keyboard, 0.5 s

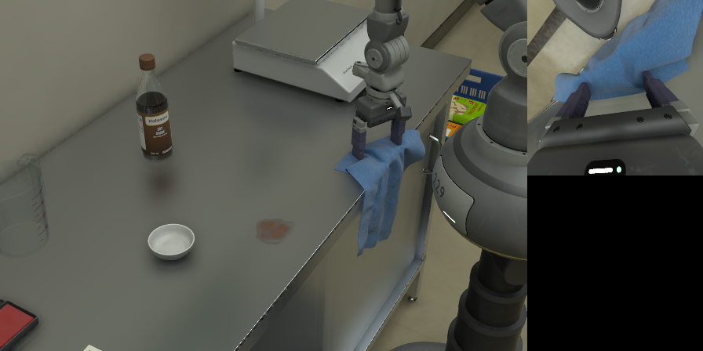R 237 912 1320, 0 100 0, -85 0 -53, 94. Camera 925, -1 60 80, 100 1 0

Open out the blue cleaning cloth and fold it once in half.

> d20 s12 q21
